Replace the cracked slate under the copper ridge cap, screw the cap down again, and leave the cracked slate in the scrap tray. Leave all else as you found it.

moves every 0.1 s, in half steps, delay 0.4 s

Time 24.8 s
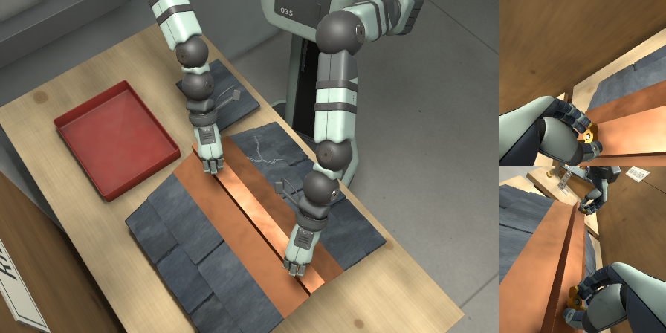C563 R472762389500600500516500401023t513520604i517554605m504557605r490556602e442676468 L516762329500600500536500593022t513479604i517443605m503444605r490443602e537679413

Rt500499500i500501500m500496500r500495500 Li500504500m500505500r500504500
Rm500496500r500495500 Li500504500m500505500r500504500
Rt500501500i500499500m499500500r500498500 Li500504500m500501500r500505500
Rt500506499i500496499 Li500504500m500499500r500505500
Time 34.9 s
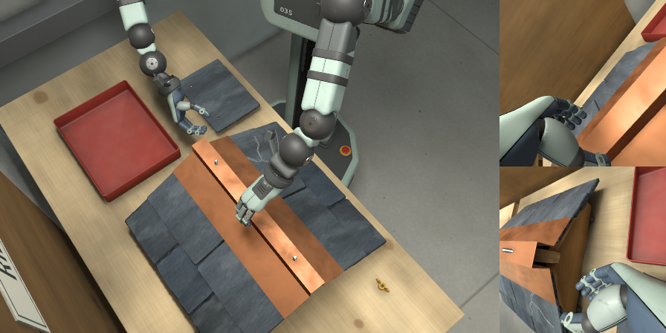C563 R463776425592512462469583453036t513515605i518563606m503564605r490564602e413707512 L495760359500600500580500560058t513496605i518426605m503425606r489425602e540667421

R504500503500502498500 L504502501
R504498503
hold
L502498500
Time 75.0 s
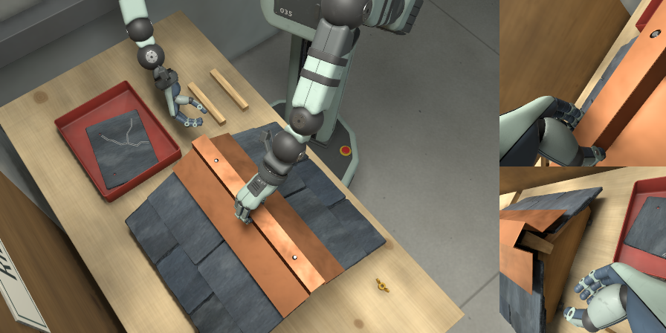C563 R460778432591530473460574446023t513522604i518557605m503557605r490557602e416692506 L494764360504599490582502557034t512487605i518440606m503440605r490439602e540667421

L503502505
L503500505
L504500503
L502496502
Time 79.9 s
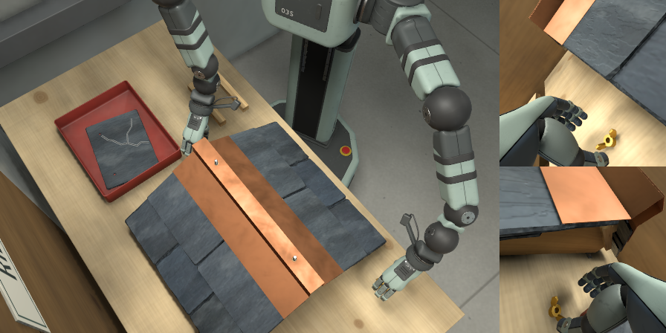C563 R457800421499600500457499410052t513507604i518572605m503571605r490572602e451686456 L576801326500600500579500562052t512493604i518428606m503428605r489428602e593708390

R499500504 L497496504
R497500504 L493496505
R495500503
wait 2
R499528504500504498500t500502500i500499500r500499500 L500524502t500499500m500501500
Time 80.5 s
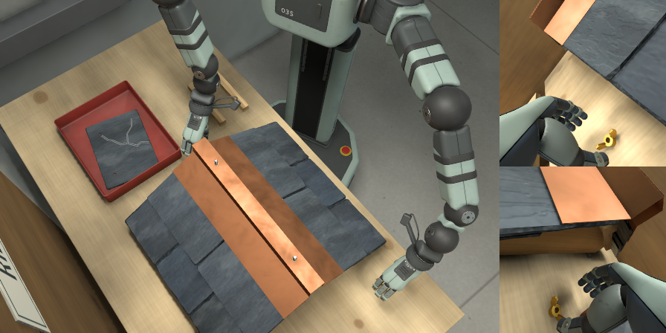C563 R457800421499600500457499410052t513507604i518572605m503571605r490572602e451686456 L576801326500600500579500562052t512493604i518428606m503428605r489428602e593708390

R499554504500508498500t500505500i500496500m500496500r500496500 L500550500498498500500t500495500i500503500m500504500r500504500
R500550502t500506500i500495500m500495500r500495500e492552485 L500550500t500494500i500504500m500505500r500505500
R500534500t500505500i500495500m500495500r500495500e491538493 L498532500t500494500i500504500m500505500
R500526502t500504500i500495500m500495500r500495500e497528493 L499522504t500496500i500505500m500505500r500505500
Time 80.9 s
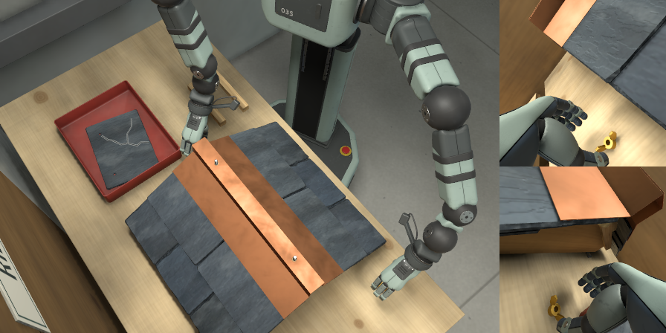C563 R457801422499600500457500410052t513507604i518572605m503571605r490572602e450686456 L575801326500600500579500562052t512493604i518428606m503428605r489428602e593708390

R499522504t500504500i500495500m500495500r500495500e501522494 L501520506t500496500i500505500m500505500r500505500
R501512504t500504500i500495500m500495500r500495500e501514496 Lt500496500i500505500m500506500r500505500
Rt500504500i500495500m500495500r500495500e498504500 L499502504t500496500i500506500m500506500r500506500
Rt500504500i500495500m500495500r500495500 Lt500497500i500506500m500506500r500506500
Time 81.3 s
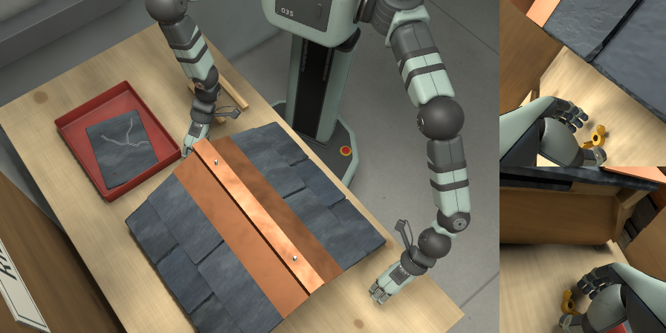C563 R457811422500600500454500411042t513513604i518567605m503567605r490567602e449696453 L575811325500600500578500562043t512488604i518432606m503433606r489432602e593718390

Rt500504500i500495500m500495500r500495500 Lt500496500i500506500m500506500r500506500
Rt500505500i500495500m500495500r500495500 Li500507499m500506499r500506500
Rt500506500i500495500m500495500r500495500 Lt500496500i500507499m500506499r500506500
R498502502t500506500i500495500m500495500r500495500 Lt500496500i500506500m500505500r500506500
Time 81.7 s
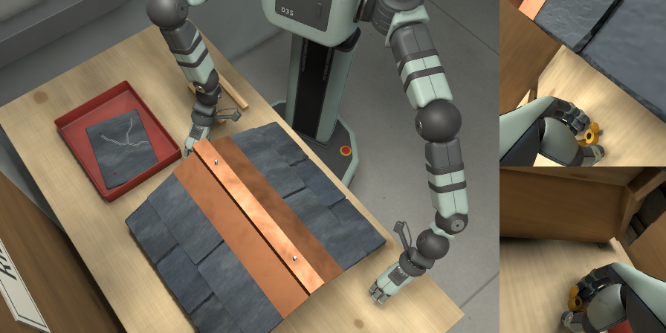C563 R457814422500600500454500411033t512516605i518561605m503561605r490561602e449699452 L575814325500600499578501562032t513484604i518437606m503440606r489438603e593721391

Rt500507500i500495500m500495500r500495500 Lt500496500i500504500m500504500r500506500
Rt500507499i500495500m500495500r500495500 Lt500496500i500504500m500504500r500506500
Rt500508499i500495500m500495500r500495500 Lt500495500i500505500m500505500r500506500
Rt500508499i500495500m500495500r500495500 Lt500495500i500505500m500505500r500506499
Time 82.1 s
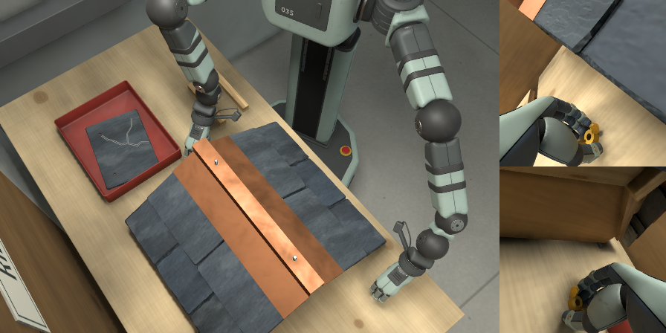C563 R457814422500600500454500411025t512518605i518555605m503555605r490555602e449699452 L575814325500600499578501562022t513480604i518445605m503447605r489446603e593721391

Rt500505500i500494500m500495500r500495500 Lt500499500i500505500m501500500r500505499
Rt500504499i499498499m500499499r500495500 Li500504500m500499500
Rt501509498i499497498m500499499 Lt500492498i499502499m500502499r500502500
R500500502t501514496i499495497m500499498 L499498504t501487497i499504498m500504499
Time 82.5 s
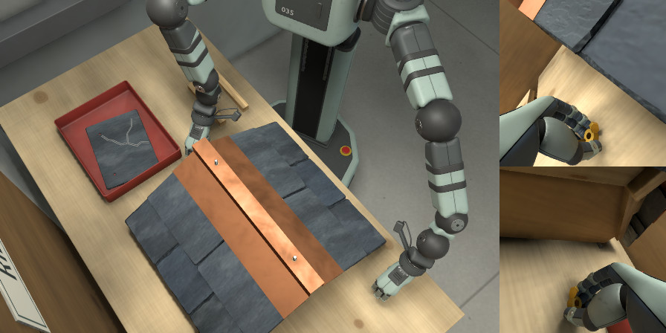C563 R457814422500600500454500411014t512522605i518549606m503549605r490549602e449699452 L575814325500600499578500562014t513477605i518450605m503452605r489453603e593721391

R498486502m500498499 L499480504t501484496i499505497m500505498
R498466502t501513496i500492497m501495498r500499500 L500456502t501488497i500505498r500502499
R499444506 L497430504t500491497
R499430508r500499500 L497412506m501504498r501502499
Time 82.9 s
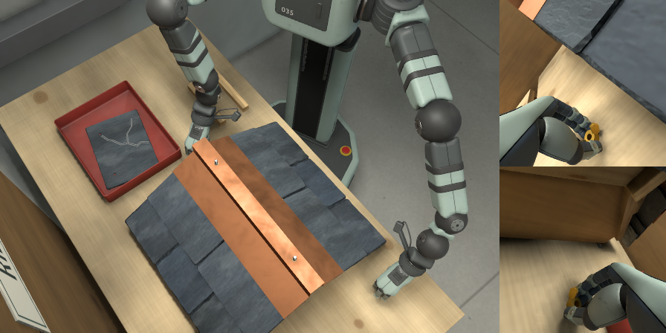C563 R457814422500600500454500411012t512523605i518547606m503547605r490543602e449699452 L575813325500600499578501562013t513478605i518453606m503452606r489457602e593721391

R497420508 L495402503t499491498
R495414505 L492400499
R495414503500498500500 L481404491502494500500
R496412501500496500500 L468408483502488500500
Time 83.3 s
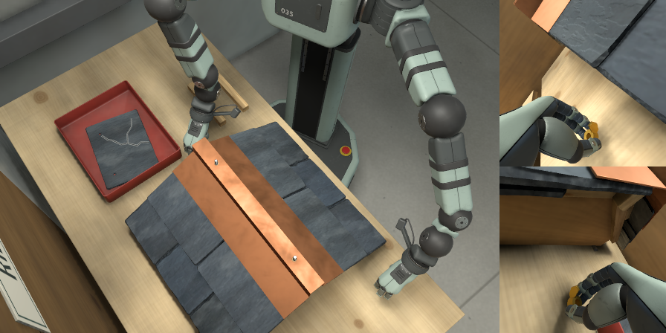C563 R457807422500600500454500411010t512525604i518548605m504548605r490542602e449692454 L575806325500600499578500562010t514475605i518452605m503453606r489458602e593712390

R494412497500494500500 L457412477500486500500
R495414493500494500500 L449416474500484500500
R498414490500492500500 L445418473500482500500
R500416486500492500500 L443422475500482500500
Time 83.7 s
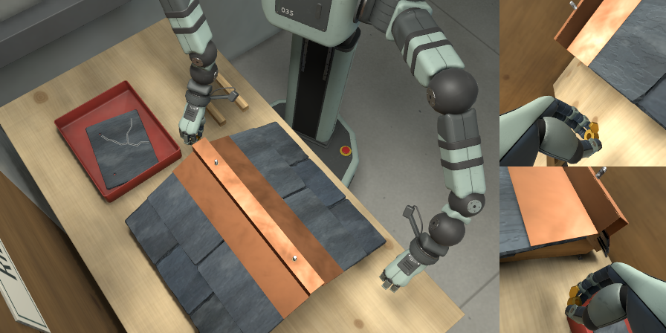C563 R456789423500600500454500411010t512525604i519548605m504548605r490541602e450675462 L573784324500600500577501564011t514476605i518452605m504453605r490458602e591695392

R506428477500492500500 L433436486498484500500
R513440466500492500500 L422452496498486500500
R524456451500492500500 L412468507500488500500
R532470438500492500500 L405478516500488500500
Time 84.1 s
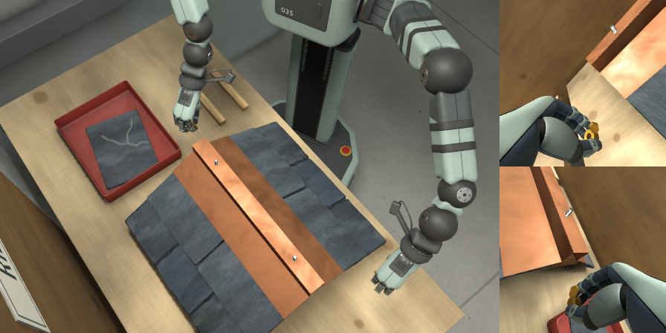C563 R455769421500600500458500409010t512525604i519548605m504548605r490541602e451660476 L563766318500600500569500573011t514476605i518452605m504453605r490458602e585684395

R537480433500494498500 L406484522500488500500
R538486437500494498500 L409486526498488500500
R537494443 L420492534498492500500
R534500449 L431496540500496500500t498490497i499504499r500501500
